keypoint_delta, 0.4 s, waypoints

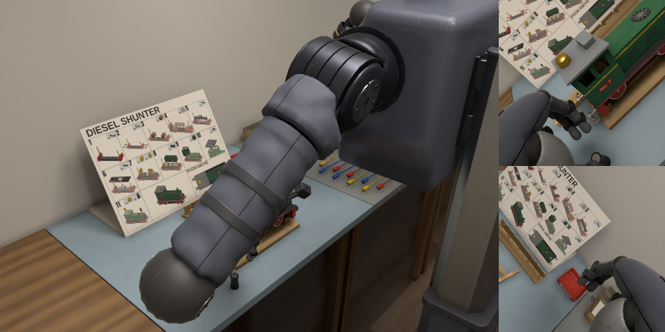R 183 441 1260, 0 100 0, -93 0 37, 78, tips 15 0 124, 24 93 126, 7 93 126, -10 40 66, -21 39 59. L -11 671 847, 0 100 3, 58 2 -82, 32, tips 15 -23 124, 23 -71 125, 6 -70 125, -10 -40 66, -22 -39 59. Base. Camera 774, 0 48 88, 100 0 0

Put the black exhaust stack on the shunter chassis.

R500500500504500499496500502t500499500i500500500m500500500r500500499l500500500 L483530498519499511478502477t500499500i500500500m500501500r500500500l500500500 B500500500
